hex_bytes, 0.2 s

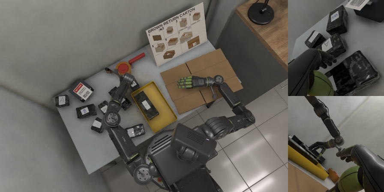R 177 1410 477, -83 55 2, -55 -82 -17, 96, tips 15 -14 121, 21 106 124, 4 106 125, -13 107 122, -28 104 102. L -261 1438 420, 0 100 0, 75 0 66, 89, tips 15 5 124, 21 -99 126, 4 -99 125, -13 -99 122, -28 -98 106. Base. Camera 1482, -6 96 28, 100 6 0

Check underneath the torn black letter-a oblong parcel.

80080080080080080000080080080080080080080080080080080080080080080080876768D80280081D124800800800800800800800800800800800800800800800800800800
